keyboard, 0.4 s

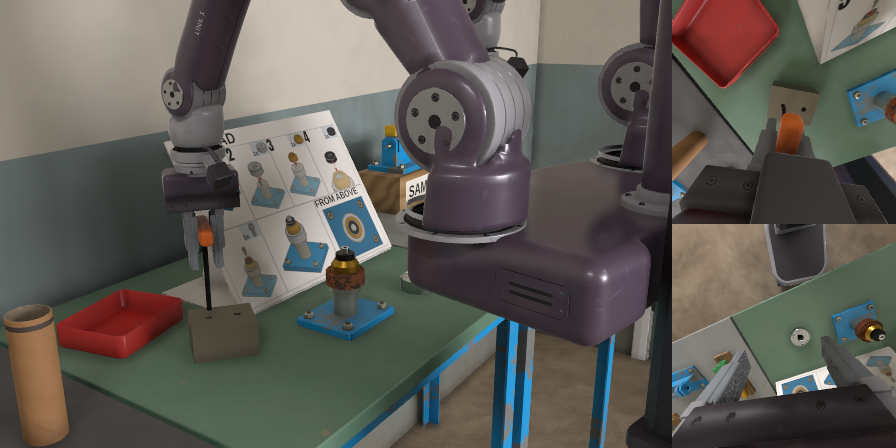R 209 214 1102, 0 100 0, -75 0 -66, 94. L -182 317 914, 0 100 1, 96 0 28, 22. Base. Camera 456, -1 29 96, 100 2 0

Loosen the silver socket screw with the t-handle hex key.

L> d55 r43 w28 e39 x22
